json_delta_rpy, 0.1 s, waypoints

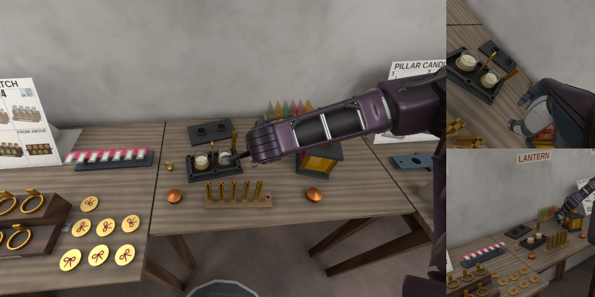R 467 -57 150, 2 -13 -99, 99 12 1, 16, tips 13 19 104, 13 60 105, 6 36 62, -8 34 55, -18 33 50. Base. Head 4 50. Camera 128 3 590, 64 5 -76, 7 -100 0

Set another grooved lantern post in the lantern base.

{"arm": {"position": {"x": -54.2, "y": -21.6, "z": -16.7}, "rotation": {"roll": -0.5, "pitch": 0.5, "yaw": -3.2}, "thumb": {"thumb_x": -0.1, "thumb_y": -0.4, "thumb_z": 0.0}, "index": {"index_x": 0.5, "index_y": 0.1, "index_z": 0.3}, "middle": {"middle_x": 0.0, "middle_y": 0.3, "middle_z": -0.3}, "ring": {"ring_x": 0.0, "ring_y": -0.1, "ring_z": -0.1}, "little": {"little_x": -0.2, "little_y": 0.4, "little_z": -0.5}}, "base": {"forward": 0.0, "left": 0.0, "turn_left": -0.1}, "head": {"pan": -0.2, "tilt": 0.0}}
